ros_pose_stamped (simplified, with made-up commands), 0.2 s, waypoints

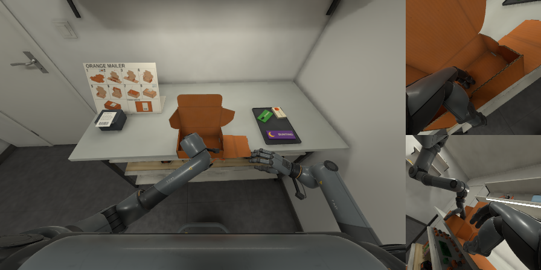R 396 -236 884, 34 74 -58, 23 53 81, 44, tips 17 17 124, 26 77 125, 6 77 125, -15 77 121. L 476 22 843, -10 1 -100, -100 -1 9, 77, tips 16 0 124, 28 -93 124, 6 -94 125, -17 -93 121. Base. Head 0 52. Camera 121 0 1444, 62 0 -79, 0 -100 0
right_pose: {position: {x: 0.3964, y: -0.2365, z: 0.8840}, orientation: {x: 0.186, y: 0.870, z: 0.446, w: 0.100}}
right_gripper: {position: 0.0438}
right_thumb: {thumb_x: 0.0168, thumb_y: 0.0169, thumb_z: 0.1237}
right_index: {index_x: 0.0263, index_y: 0.0771, index_z: 0.1250}
right_middle: {middle_x: 0.0056, middle_y: 0.0773, middle_z: 0.1250}
right_ring: {ring_x: -0.0153, ring_y: 0.0773, ring_z: 0.1212}
left_pose: {position: {x: 0.4759, y: 0.0218, z: 0.8434}, orientation: {x: 0.708, y: -0.704, z: -0.038, w: 0.029}}
left_gripper: {position: 0.0775}
left_thumb: {thumb_x: 0.0162, thumb_y: 0.0003, thumb_z: 0.1237}
left_index: {index_x: 0.0278, index_y: -0.0935, index_z: 0.1244}
left_middle: {middle_x: 0.0056, middle_y: -0.0939, middle_z: 0.1247}
left_ring: {ring_x: -0.0167, ring_y: -0.0932, ring_z: 0.1213}
base: {forward: 0.0000, left: 0.0000, turn_left: 0.000}
head: {pan: -0.001, tilt: 0.908}

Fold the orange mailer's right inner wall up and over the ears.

right_pose: {position: {x: 0.3841, y: -0.2487, z: 0.8390}, orientation: {x: 0.203, y: 0.847, z: 0.476, w: 0.118}}
right_gripper: {position: 0.0469}
right_thumb: {thumb_x: 0.0168, thumb_y: 0.0143, thumb_z: 0.1238}
right_index: {index_x: 0.0262, index_y: 0.0791, index_z: 0.1250}
right_middle: {middle_x: 0.0056, middle_y: 0.0788, middle_z: 0.1250}
right_ring: {ring_x: -0.0153, ring_y: 0.0795, ring_z: 0.1212}
left_pose: {position: {x: 0.4758, y: 0.0230, z: 0.8309}, orientation: {x: 0.705, y: -0.706, z: -0.053, w: 0.046}}
left_gripper: {position: 0.0840}
left_thumb: {thumb_x: 0.0163, thumb_y: 0.0002, thumb_z: 0.1237}
left_middle: {middle_x: 0.0056, middle_y: -0.1071, middle_z: 0.1253}
left_ring: {ring_x: -0.0164, ring_y: -0.0935, ring_z: 0.1213}
head: {pan: -0.002, tilt: 0.907}
